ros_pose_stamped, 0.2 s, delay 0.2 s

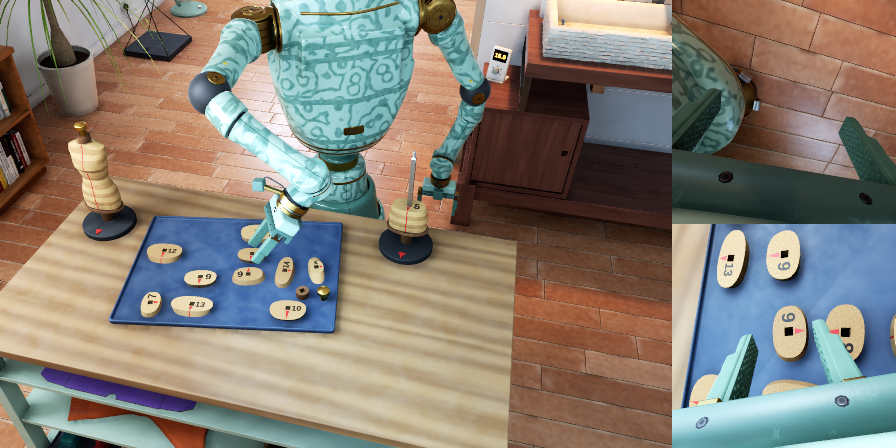R 544 -348 924, 3 -64 -76, -99 7 -10, 52. L 12 358 462, 0 0 -100, 47 88 0, 110. Base. Camera 1567 -459 1862, -73 21 -65, 28 96 0
right_pose: {position: {x: 0.5441, y: -0.3479, z: 0.9238}, orientation: {x: 0.629, y: -0.698, z: 0.266, w: 0.216}}
right_gripper: {position: 0.0521}
left_pose: {position: {x: 0.0119, y: 0.3584, z: 0.4620}, orientation: {x: -0.244, y: -0.970, z: 0.001, w: 0.002}}
left_gripper: {position: 0.1100}
base: {forward: 0.0000, left: 0.0000, turn_left: 0.000}

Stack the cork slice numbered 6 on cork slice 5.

right_pose: {position: {x: 0.5457, y: -0.3715, z: 0.9045}, orientation: {x: 0.570, y: -0.746, z: 0.251, w: 0.236}}
base: {forward: 0.0002, left: 0.0001, turn_left: 0.000}
